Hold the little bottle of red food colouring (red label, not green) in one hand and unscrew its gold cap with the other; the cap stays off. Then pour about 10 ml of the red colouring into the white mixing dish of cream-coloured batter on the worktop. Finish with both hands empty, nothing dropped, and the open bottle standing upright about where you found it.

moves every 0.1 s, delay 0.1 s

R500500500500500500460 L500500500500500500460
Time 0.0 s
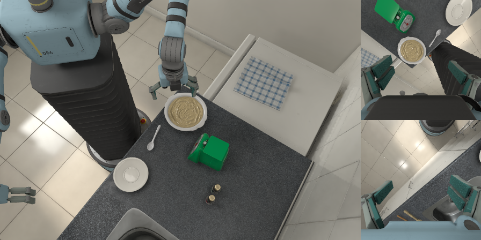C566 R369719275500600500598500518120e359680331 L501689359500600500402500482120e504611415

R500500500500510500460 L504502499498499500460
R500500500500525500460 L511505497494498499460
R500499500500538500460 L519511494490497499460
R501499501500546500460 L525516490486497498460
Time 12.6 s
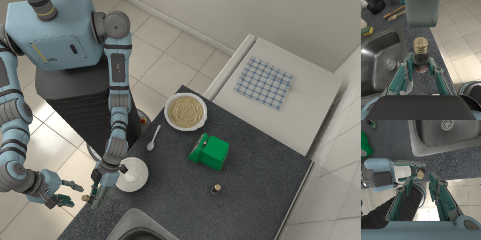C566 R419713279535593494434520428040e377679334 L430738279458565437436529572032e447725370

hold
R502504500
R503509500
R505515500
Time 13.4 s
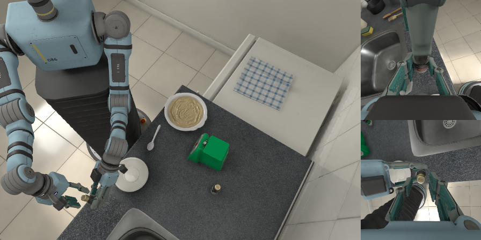C566 R422721279535593495434521428040e378680335 L430738279458565437436528572032e447725370

R502506500
hold
hold
hold
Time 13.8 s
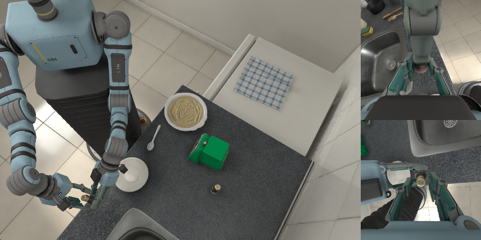C566 R423724278535593495434521428040e378681335 L430738279458565437436528572032e447725370

R500500500500500500460
hold
hold
hold
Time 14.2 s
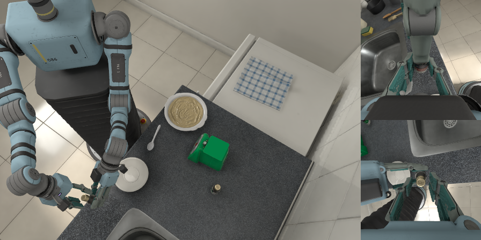C566 R423724278535593495434521428040e378681335 L430738279458565437436528572032e447725370

hold
hold
hold
hold
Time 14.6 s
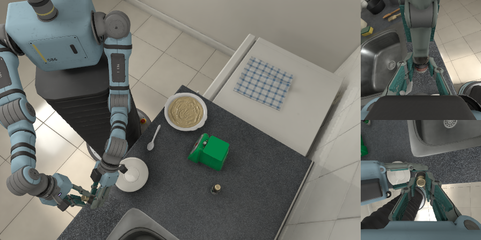C566 R423724278535593495434521428021e378681335 L430738279458565437436528572032e447725370

R499499500499498500500
R499499500494485501500
R500500500488471502500
R500500501484459503500
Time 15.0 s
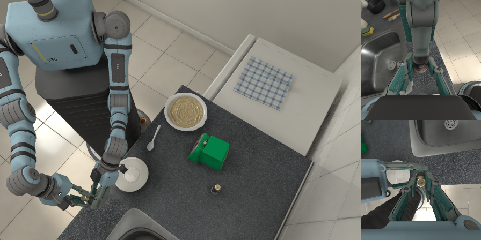C566 R423724278535593494441518422021e378681335 L430738279458565436436529571032e446725370

R500499501482452503500 L500500500501502500500
R500499500481449503500
R500499500481450503500
R500499501481450503500
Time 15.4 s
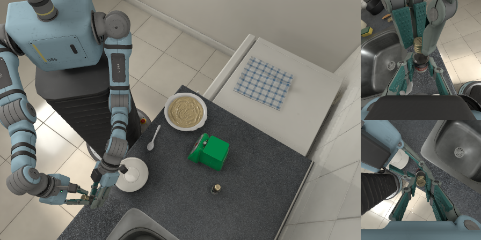C566 R423724278535593494494496400021e378681335 L430738279457565437437528572032e447724369

R500499501480449503500
R500499501480449503500
R500499500481450503500
R500499500481450503500
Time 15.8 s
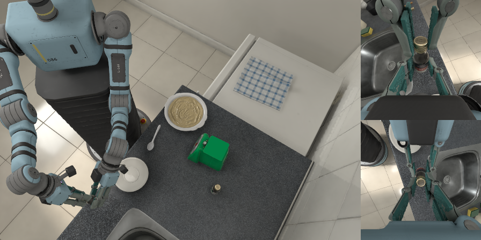C566 R423723278535593493570469435021e378683336 L430738279457565437437528572032e447725369

R500499500481450503500
R500499500480449503500
R500499500480450503500
R500499500481450503500
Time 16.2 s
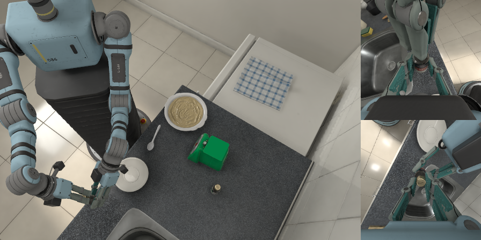C566 R423723278535593494593465511021e378682336 L430738279457565437437528572032e447725369

R500499501481450503500
R500499501481451503500
R500499501481450503500 L500500500
R501499500481450503500
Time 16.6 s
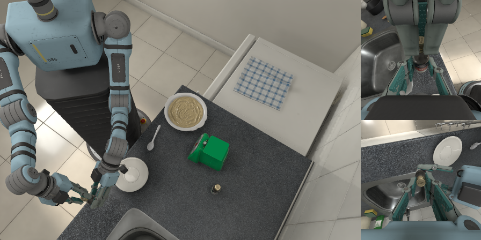C566 R423723278535593494558483580021e378682336 L430738279457565437437529572032e447725369

R500499500481450503500
R500499500481450503500
R500500501481450503500
R500499501480449503500
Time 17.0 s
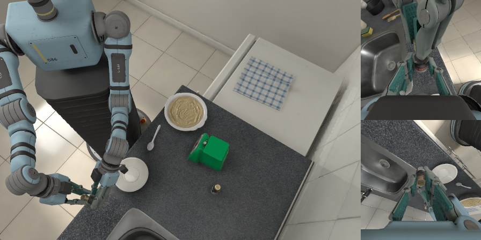C566 R423723278535593494488511599021e378681335 L430738279457565437437529572032e447725370

R500499501481449503500
R500500501482450503500
R500500500481449502500
R500499500481449502500
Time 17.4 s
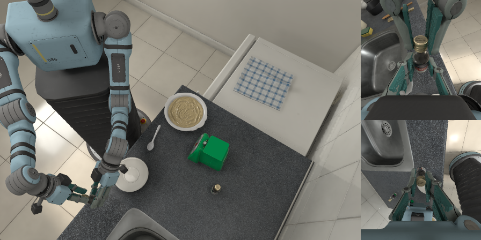C566 R423723278535593494430530565021e378681335 L430738279457565437437529572032e447725370

R500499501481452503500
R500499501485461502500
R500500501490473501500
R500500500495486501500
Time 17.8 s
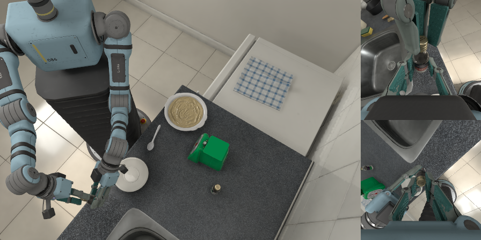C566 R423723278535593494407534487021e378681335 L430738279457565437437529572032e447725369

R500500500498495500500
hold
hold
R499499501500500500515
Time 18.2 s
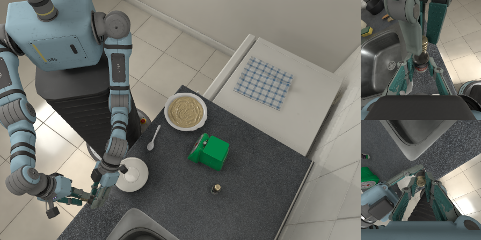C566 R423723278535593494409533473021e378681335 L430738279458565437437529572032e447724369

hold
R500500500
hold
R500500500501503500500
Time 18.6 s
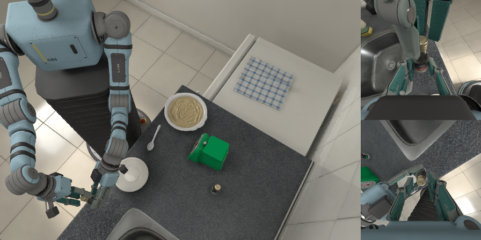C566 R423723278535593494409532473036e378681335 L430738279458566438437528572032e447724369

R500500501506515499500
R500499501511528498500
R500499500514538498500
R500500500517545497500
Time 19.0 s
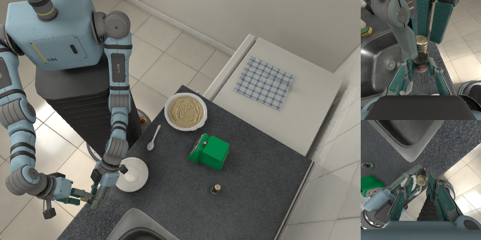C566 R423723278535593495407535496036e378681335 L430738279458566438437528572032e447724369

R500500500518548497500
R499500500518549497500
R500500501518548497500
R500500501519549497500
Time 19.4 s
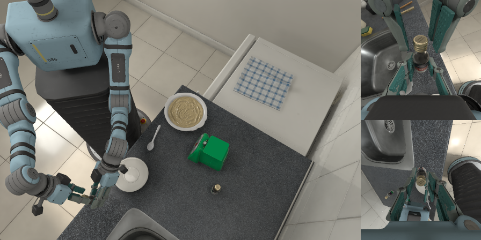C566 R423723278536593494430531565036e378682335 L430738279458566438437528572032e447724369

R500499501519548497500
R500499500518548497500
R500500500518548497500
R500500500518548497500
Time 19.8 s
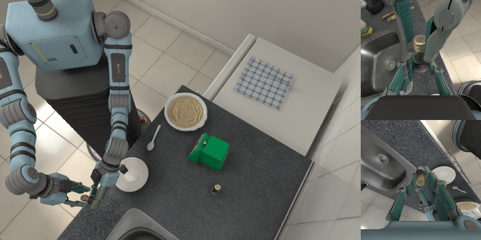C566 R423723278536593494486512598036e378682335 L430738279458566438437528572032e447724369

R499500501519548497500
R499500501518546497500
R500500500514538498500
R500499500510526498500
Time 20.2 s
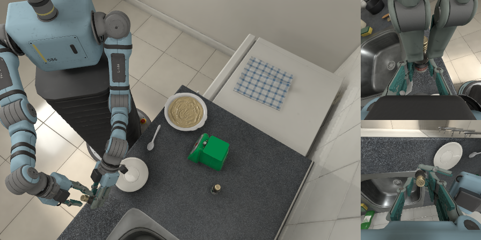C566 R423723278536593494561482577036e378683336 L430738279458566438437528572032e447724369

R500499501505513499500
R500500501502504500500
hold
R500499500500499500464
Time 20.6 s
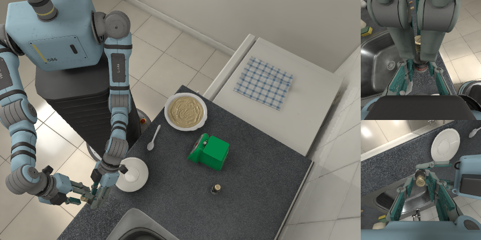C566 R423723278535593494578474558036e378682336 L430738279458566438437528572032e447724369

hold
hold
hold
hold
